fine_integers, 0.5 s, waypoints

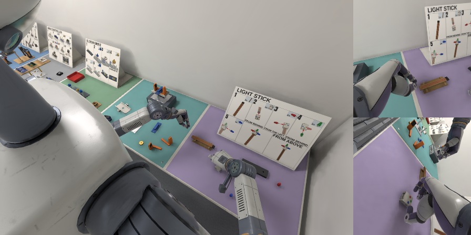R 467 -189 23, 32 -4 -95, 11 99 0, 27, tips 16 18 106, 16 77 108, 6 43 74, -10 40 66, -21 39 60. L 515 56 110, 7 -54 -84, -99 -13 0, 0, tips 14 -38 124, 19 -49 125, 6 -44 68, -10 -41 61, -21 -40 55. Base. Camera 83 -269 810, 48 45 -76, 64 -76 -5
46672,-18889,2263,1566,28087,-249,2719,1587,1784,10626,1635,7657,10805,643,4349,7388,-957,4000,6607,-2127,3938,5989,51499,5635,10995,20278,-17880,5954,0,1439,-3787,12365,1879,-4890,12493,626,-4375,6823,-997,-4114,6090,-2142,-4042,5523,0,0,0

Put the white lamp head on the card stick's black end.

46672,-18889,-137,1386,28124,-195,2778,1625,1718,10680,1632,7614,10790,644,4351,7350,-959,4003,6549,-2100,3942,5946,51537,5596,11010,20275,-17880,5957,0,1418,-4204,12237,1779,-5089,12484,654,-4375,6788,-1008,-4025,6112,-2111,-4051,5583,3,11,0
